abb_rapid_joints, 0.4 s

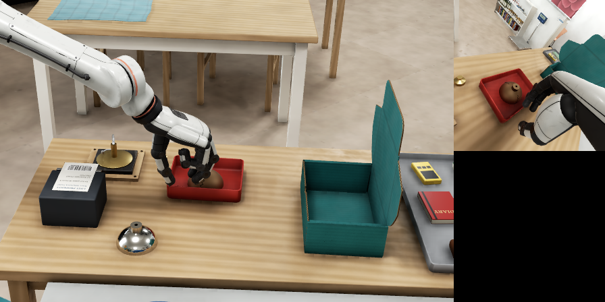R joints 5 16 97 20 44 -61, 700 37 79, 0 1 -100, 90 43 0, 34, tips 21 39 176, 34 94 178, 9 94 177, -14 58 89, -31 57 78. Torso joints 369. Base. Camera 865 -1222 887, -5 86 -51, 100 7 3
MoveAbsJ [4.6,16.4,97.1,19.5,43.6,-61.4], vmax, fine, tool0;
g_MoveTo 33.6;
Set_thumb [21.4,39.2,176.1];
Set_index [34.1,93.6,177.8];
Set_middle [8.9,94.4,177.5];
Set_ring [-13.8,57.9,88.6];
Set_little [-30.9,57.1,78.3];
Set_torso [369.0];
Set_base [0.0,0.0,0.0];

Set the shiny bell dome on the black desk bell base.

MoveAbsJ [14.3,9.6,105.9,20.9,42.0,-63.5], vmax, fine, tool0;
g_MoveTo 33.7;
Set_thumb [21.2,38.8,176.1];
Set_index [34.1,93.8,177.8];
Set_middle [8.8,94.6,177.4];
Set_ring [-13.7,57.6,93.6];
Set_little [-30.1,55.8,83.3];
